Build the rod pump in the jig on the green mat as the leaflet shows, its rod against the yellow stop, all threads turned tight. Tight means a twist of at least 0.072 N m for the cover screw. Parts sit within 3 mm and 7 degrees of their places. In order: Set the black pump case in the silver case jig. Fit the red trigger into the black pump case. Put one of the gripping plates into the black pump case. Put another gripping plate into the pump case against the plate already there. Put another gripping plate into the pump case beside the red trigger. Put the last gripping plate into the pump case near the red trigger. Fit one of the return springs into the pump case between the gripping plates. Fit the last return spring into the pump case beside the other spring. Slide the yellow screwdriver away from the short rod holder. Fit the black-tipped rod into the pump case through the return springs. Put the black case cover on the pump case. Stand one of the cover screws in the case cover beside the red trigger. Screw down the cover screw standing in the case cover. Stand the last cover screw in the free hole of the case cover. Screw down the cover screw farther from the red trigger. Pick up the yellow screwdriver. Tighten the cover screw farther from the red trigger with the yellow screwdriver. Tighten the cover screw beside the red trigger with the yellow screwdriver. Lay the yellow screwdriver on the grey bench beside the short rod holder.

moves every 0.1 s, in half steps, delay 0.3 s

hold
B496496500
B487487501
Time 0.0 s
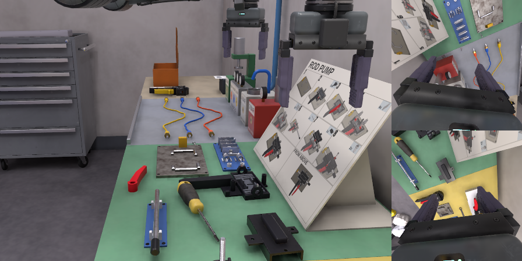C518 R548539385501600501600499494094e459492401 L536537514500600500413500548094e446493525

B478477502
B473472502
B477476502
B487487501
hold
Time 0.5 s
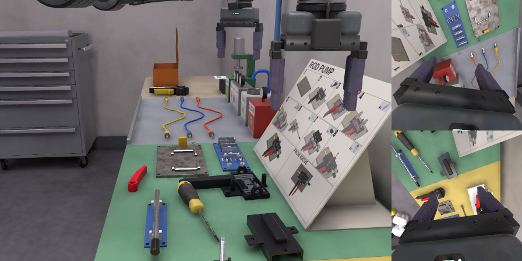C518 R541539376501600501600499494094e451492392 L528537505500600499412500548094e438493516

hold
hold
hold
hold
hold
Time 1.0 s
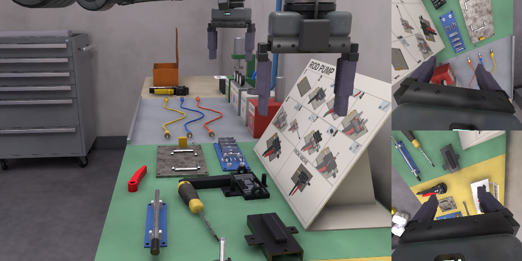C518 R538539374501600501600499494094e448492389 L525537502500600500412500548094e435493513

R500502500 L500502500
R500508500e500508500 L500508500e500508500
R500522500e500522500 L500520500e500522500
R500534500e500536500 L500534500e500536500
R500544500e500542500 L500544500e500542500
R500552500e500542500 L500552500e499542501
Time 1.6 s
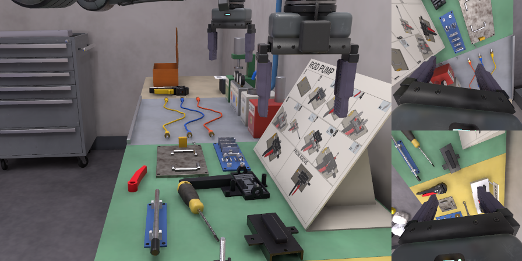C518 R538541373501600501600499494094e448494389 L525538502500600500412500548094e435495512

R500548500e500540500 L500548500e499540501
R499542501e500540500 L500542500e499540499
R500538500e500540500 L500540500e499540499
R500540500e500540500 L500540500e500540500
R500540500e500540500 L500540500e500540500
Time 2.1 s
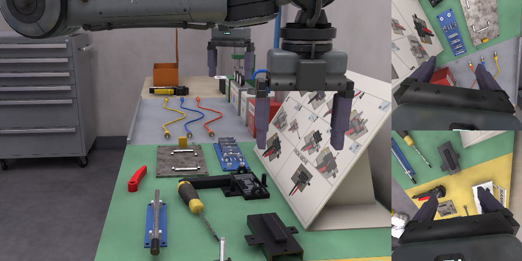C518 R538553373501600501600499494094e448505389 L525551502500600500412500548094e435506513

R500538500e500540500 L500538500e500540500
R500538500e500540500 L500538500e500540500
R500538500e500540500 L500538500e500540500
R500540500e500540500 L500540500e500540500
R500540500e500540500 L500540500e500540500
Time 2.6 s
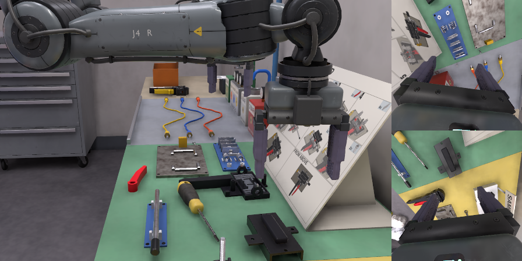C518 R538564373501600501600499494094e448517389 L525562502500600500412500548094e435518512

R500538500e500540500 L500538500e500540500
R500528500e500540500 L500528500e500540500
R500514500e500528500 L500514500e501526499
hold
hold
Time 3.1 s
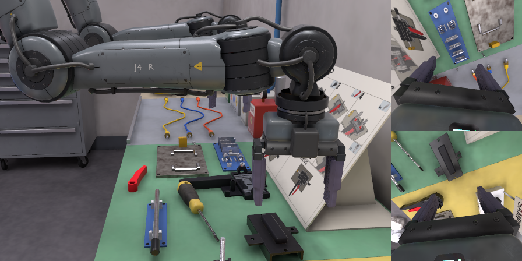C518 R538575373501600501600499494094e448528389 L525573502500600500412500548094e435529512

hold
hold
hold
R530478520490462490460 L516498532512534487500
R559456542478422482460 L533492561523568475500
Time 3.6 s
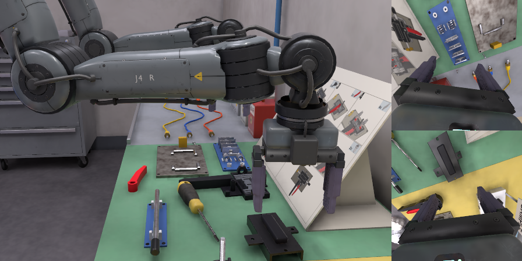C518 R538576373501600501600499494094e449529389 L525574502500600500412500548094e435530512

R567448558474410481460 L536486570530580474500
R558452561473410482500 L533484561533582477500
R548456562470408485463 L525484549536582482500
R540460568467408488500 L521482542539582485500
R534464571466410490500 L519482538542582488500
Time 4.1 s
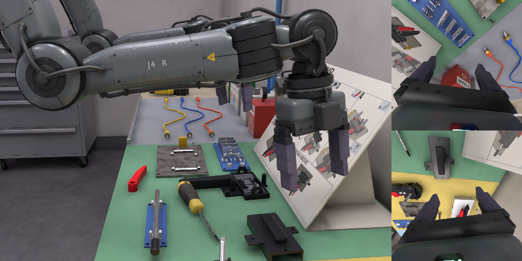C518 R551566384518598487582492556073e452527385 L532571516523596514452498588094e432530527

R526470574464412491500 L515482531544582492500
R516478576460412493500 L509484520545584493500
R508484576456412494500 L503486511547584495500
R502488576455412495500 L496490507549582497500
R493494577453412497500e542462465 L489492503551582499500
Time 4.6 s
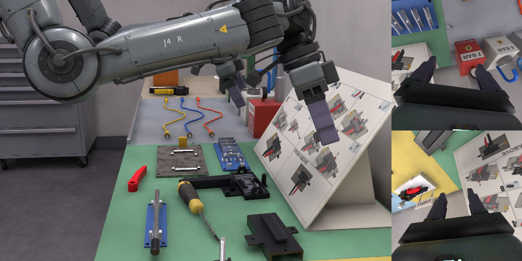C518 R560556404542589480510517598050e458523377 L537566524550584522527461588094e432522555

R485504574452414498500 L482496499551582499500
R476510571449416498500 L476500494552582500500
R465516569446416499500 L466504490554582501500
R458524565445416500500 L459508485554582501500
R449532559445416500500 L450510486554582501500
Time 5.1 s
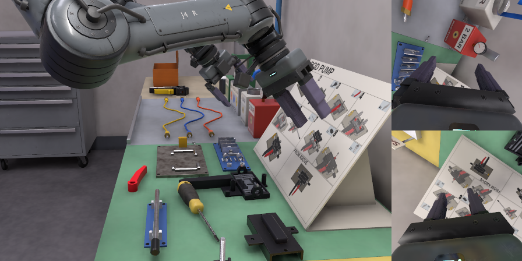C518 R557556425560578483441558556050e469512367 L533564525567573514571431517094e437498579

R443540554445416500500 L443512484554584501500
R435546546442418500500 L436516483552584500500
R426550537441418499500 L427516483552584497500
R417556529441418499500 L418516485551584496500
R413560519439418500500 L409516485548586496500
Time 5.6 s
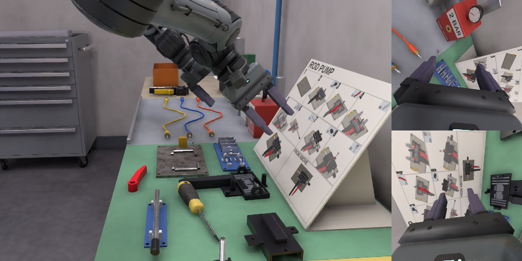C518 R543565441570572495432564464050e483495365 L519567521571570495549445432094e433485589

R410562508441420499500e541446558 L402516487545586496500
R409562499443424499500e537450574 L396514490542584493500
R413558489448430500500 L392510494538582492500
R422550484456440500500 L398506497532576492500
R447534486472462501500 L436502497518546495500
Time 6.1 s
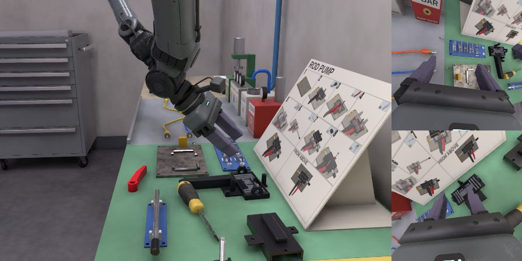C518 R520581446569572509488523404050e495480379 L493571518562574472475484404094e423476596

R477516492486482500500 L480502498507516498500
R496504496 L501502499
hold
hold
hold
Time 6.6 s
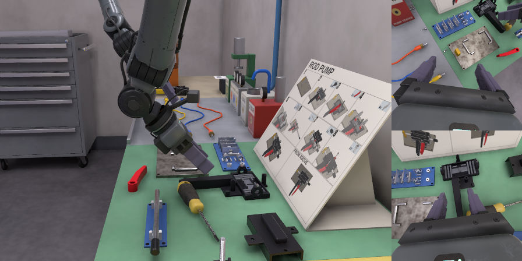C518 R508588444566574513520500402050e498476390 L479572517553576463442500419094e416471598

hold
hold
L501500501
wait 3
R516518504e497510503
R531534511e493522502
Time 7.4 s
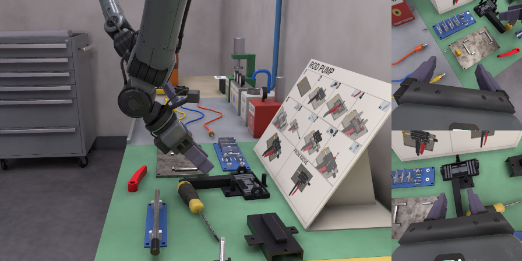C518 R508588444566574513519500402050e498476390 L479572518553576463442500418094e416471598

R533538512500502500500e490530499
R528534508e489530497
R516532504e489526497
R506526503e492520500
R501514501e496510502 L500500500
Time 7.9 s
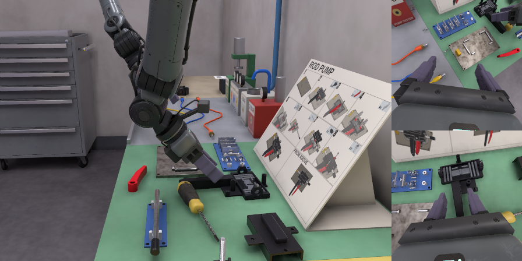C518 R514596446566574512518500402050e496482390 L479572518553576463442500418094e416471598

hold
hold
hold
R500500500500500500460
R500500500500500500460
R500500500500500500460
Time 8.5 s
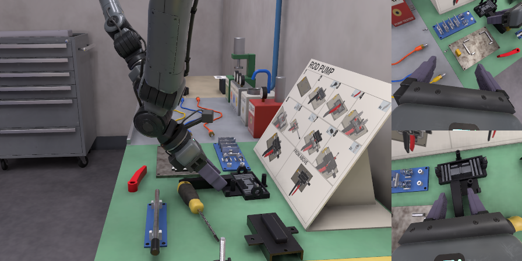C518 R515600446566574512518500402050e494485390 L479572518553576463442500418094e416471598

hold
R500500500500500500460
R500500500500500500471
hold
hold
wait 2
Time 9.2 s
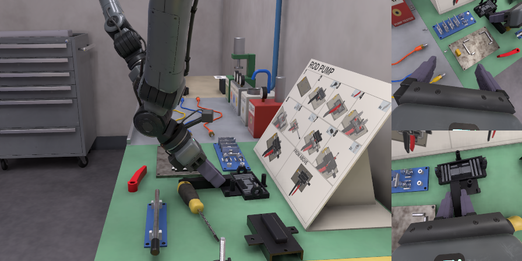C518 R515599446566574512518500402022e494485390 L479572518553576463442500418094e416471598

R500472500e501494470
R497444503e502486449
R486442514500502500500
R465458533
R442478555501504499500
R430492565501506499500
R425498570500506500500
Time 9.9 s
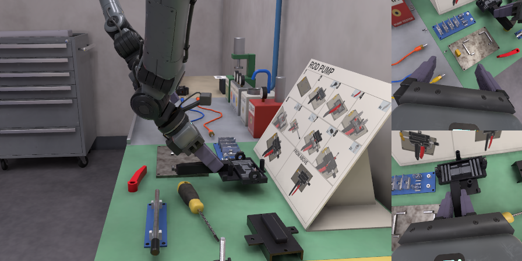C518 R511589449565575512518500402022e494485382 L479572518553576463442500418094e416471598

R425498570499506499500
R425496570
R425496570500504500500
R427498568501506499500
R431502564501506499500
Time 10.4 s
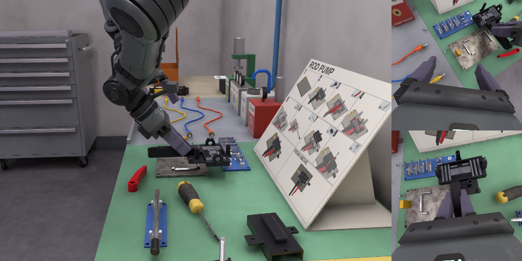C518 R491587469566574508512500401022e482505391 L479572518553576463442500418094e416471598

R453516544
R479532519
R496528504
R499514501
hold
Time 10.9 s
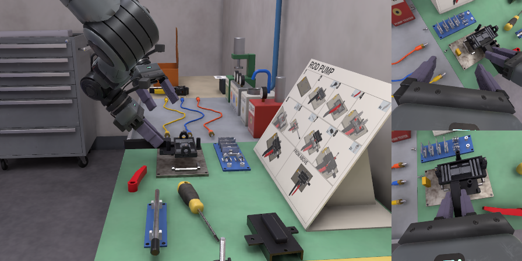C518 R477591483567574506508500400022e472514405 L479572518553577463442500418094e416471598

hold
hold
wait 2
R500504500502500507500
R501510499505500513500
R504508496503500508500
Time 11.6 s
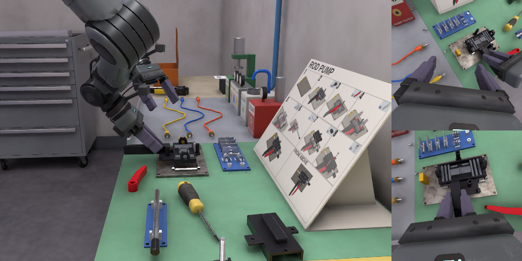C518 R477593483567574506509500400022e472514406 L479572518553576463442500418094e416471598

R504504496
R501502499
R504502498
R504502498
R503502497500502497500
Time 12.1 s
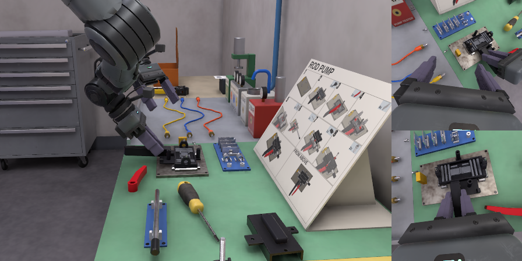C518 R477595482562578508509503400022e473513404 L479572518553576463442500418094e416471598

R501504499498502496500
R501504499498500496500
R501506499498500496500
R501504499498502496500
R501504499498500496500
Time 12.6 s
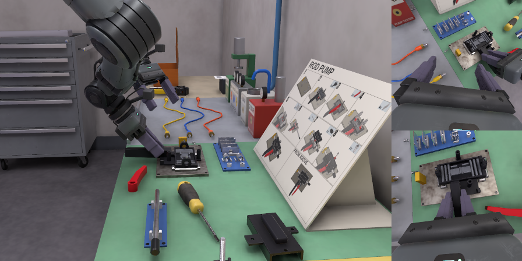C518 R478596482563577507509502400022e473513405 L479572518553576463442500418094e416471598

R501504499498500496500
R500506500
R499504499497500497500
R500502500499500499500
hold
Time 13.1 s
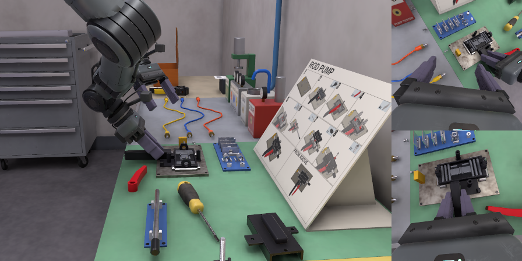C518 R478597482566575506509501400022e472513408 L479572518553576463442500418094e416471598

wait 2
R500502500500500500514 L500500500500500500460
L500500500500500500460
L500500500500500500460
hold
L500500500500500500460
L500500500500500500466
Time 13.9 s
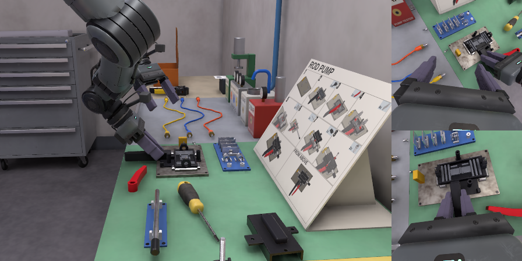C518 R478597482566574506509500400022e472513408 L479572518553576463442500418089e416471598

hold
hold
hold
hold
hold
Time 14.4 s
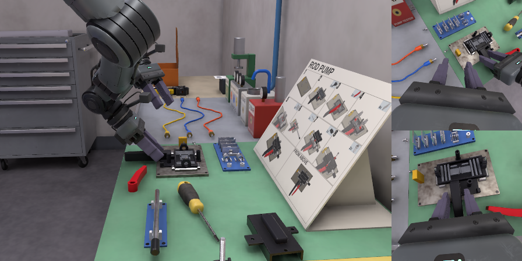C518 R478598482566574506509500400036e472513408 L479572518553576463442500418040e416471598

Re497506486
hold
R498502496e495508482
Re494510483
hold
R500500500e493508493
Re487510493
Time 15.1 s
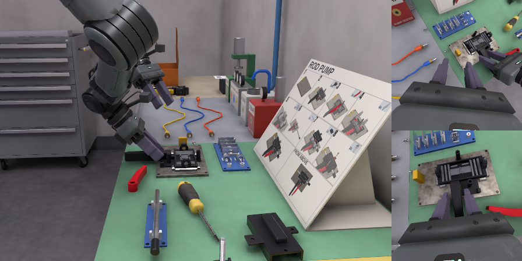C518 R478598482566575506508500400036e471515404 L479572518553576463442500418040e416471598

hold
Re486510500
Re480516501
Re480516503
Re479514505
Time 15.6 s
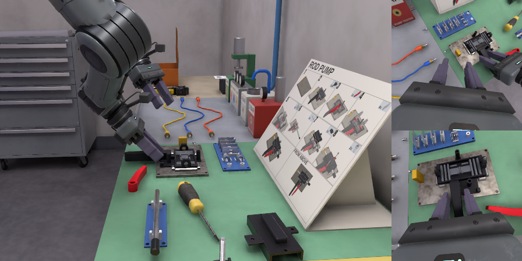C518 R478598482566575506509500400036e468517403 L479572518553576463442500418040e416471598

Re476514505
Re473516505
Re468520505
Re463520504
R499498501e462520505
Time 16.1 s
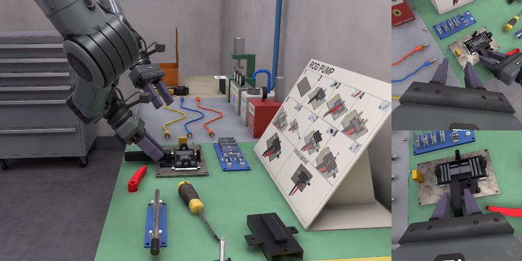C518 R478598482566575506509500400036e461522404 L479572518553576463442500418040e416471598

R501478499
R501456493500498500500 L500500497
R503452467500490500500 L499506469500514500500
R501464435500482500500e575454447 L493516435500530500500
R499472411497476500500e574450422 L488522414500536500500
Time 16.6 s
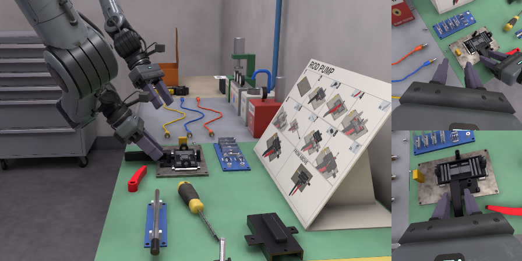C518 R477594482566575506509500400036e459523404 L479572518553577463442500418040e416471598

R500476404499472501500e556452407 L485522411500538500500
R499476405500472500500e534464386 L485522417501540501500
R498478407499472501500e501472366 L484522418500540503500
R499478405499472501500e473470342 L485522417499538501500
R498478404500472500500e455458330 L485522417500538500500e567532459
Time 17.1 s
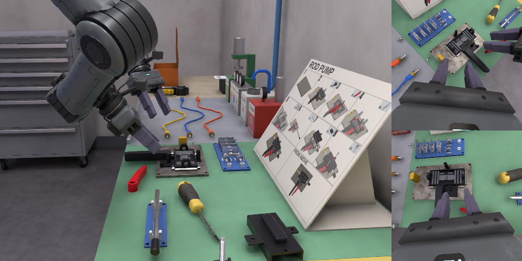C518 R477585462563575520529500404036e475511382 L476577499540577450421501439040e428481593

R498476404500470500500e441438333 L485522417501538501500
R499476405500472500500e430422345 L488520420501538501500
R498476404500472500500e421408359 L485522420500538500500
R495476404501470501500e421398383 L484522421500538500500
R495476404500470503500e421392403 L485520423500536500500
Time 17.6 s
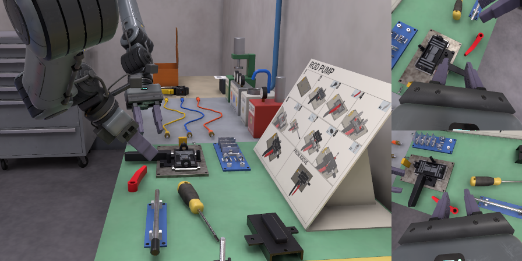C518 R476578436555576535554500416036e461497338 L471583476518577439404500471040e446490580

R499476402499472501500 L490518430500534500500
R498478404499472501500 L492512454501524501500
R496478405499472501500 L495506479501512501500
R496486438501482501500 L497502494
R498496479
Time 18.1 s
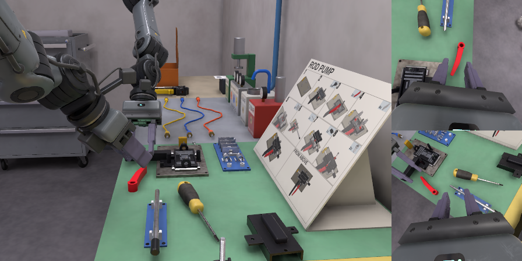C518 R474571409543576548575500433036e439469314 L467588456497577436400500505040e460496564

R500500500500498500500 L500500503
hold
hold
hold
hold
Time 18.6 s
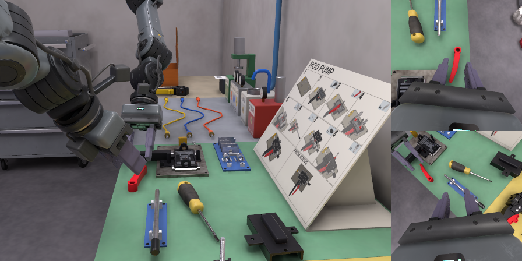C518 R474569399537576553582500442036e432461311 L467589454495577437400500508040e461496563

R501502501
R503502503
hold
hold
hold
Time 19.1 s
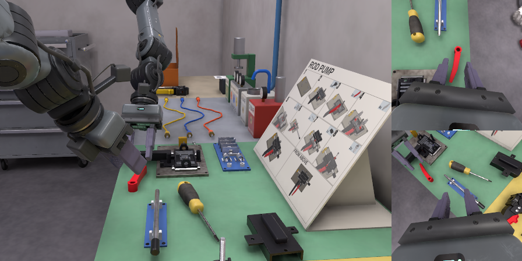C518 R474569399537576553582500442036e432461311 L467589454495577437400500508040e461496563

L498516487500502500496
L497534475
L496538472
L498534479501502499500
L500530492
L500524497
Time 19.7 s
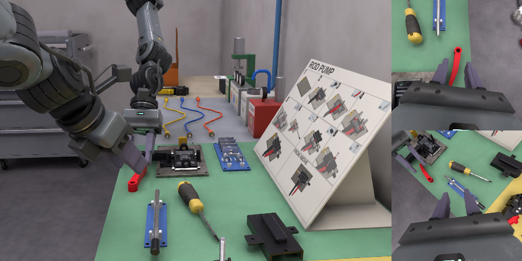C518 R474569399537577553582500442036e432462311 L466594451494577437400500509040e461500557

L499514501
hold
L500500500
hold
hold
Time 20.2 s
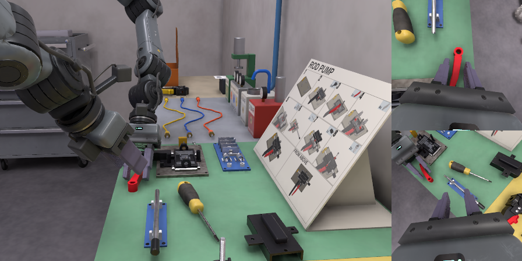C518 R474569399537577553582500442036e432462311 L466600449494578437400500510036e461503554

hold
hold
hold
hold
L500500500500500500464
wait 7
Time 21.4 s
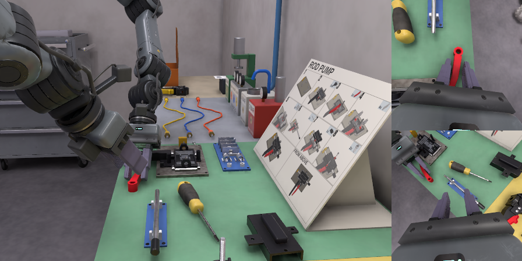C518 R474569399537576553582500442036e432462311 L466600449494578437400500510017e461503554

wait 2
L500470500500498500500
L501444501500492500500
L507452513500474500500
R500500500 L510474518499456501500
L512486522499444501500
L515492525499440499500
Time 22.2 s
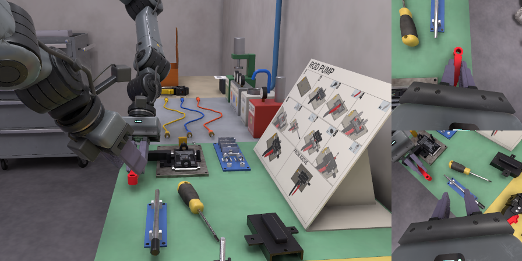C518 R474569399537576553582500442036e432462311 L467592449498578437400500504017e460500559

L515492528500438497500
L513492529501436499500
L513492529500436500500
L515492528499438499500
L515492531500438497500
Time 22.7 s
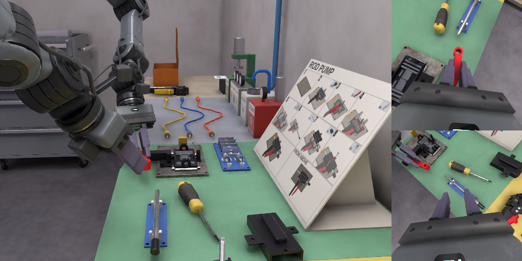C518 R474569399537576553582500442036e432461311 L470589456530578445412500452017e445506567

L512492531501438499500e478536465
L511494532501436499500e490538452
L511494532501436499500e500542436
L508494532501438499500e506546421
L508494530501442499500e482556411
